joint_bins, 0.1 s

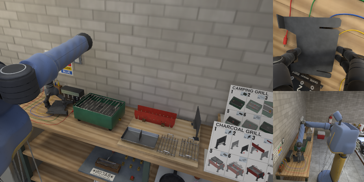R joints 95 7 -122 95 -67 1 79, 713 34 35, 2 -15 -99, -14 98 -15, 113, tips 0 -68 176, 15 67 178, -15 67 178. Torso joints 854. Base. Camera -522 -771 932, 87 10 -48, 15 -99 5

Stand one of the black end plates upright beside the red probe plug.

128 129 128 129 128 128 128 192 128 127 129 128 128 128 128 128 128 128 128 128 128
